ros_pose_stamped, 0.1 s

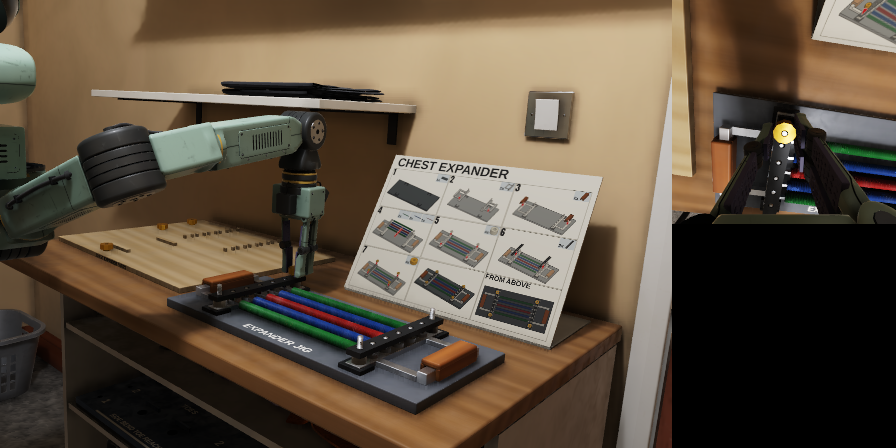R 611 -316 67, 0 0 -100, 14 -99 0, 25. Base. Camera -178 -1083 354, 75 64 -19, 66 -75 5
pose: {position: {x: 0.6107, y: -0.3159, z: 0.0671}, orientation: {x: -0.997, y: -0.072, z: 0.001, w: 0.001}}
gripper: {position: 0.0253}
base: {forward: 0.0000, left: 0.0000, turn_left: 0.000}

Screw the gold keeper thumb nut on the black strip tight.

pose: {position: {x: 0.6109, y: -0.3155, z: 0.0671}, orientation: {x: -0.985, y: 0.170, z: 0.000, w: 0.001}}
gripper: {position: 0.0156}
